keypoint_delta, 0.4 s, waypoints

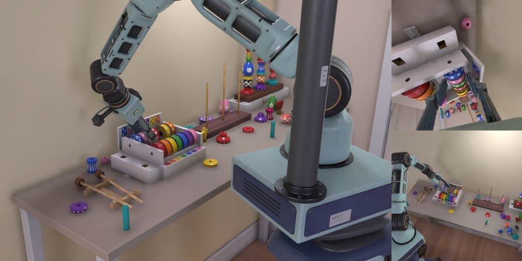R -151 504 1270, 28 77 57, -75 -19 63, 58. Base. Camera 591, 0 36 93, 100 -1 0

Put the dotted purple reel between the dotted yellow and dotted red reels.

R509437492 B500500500
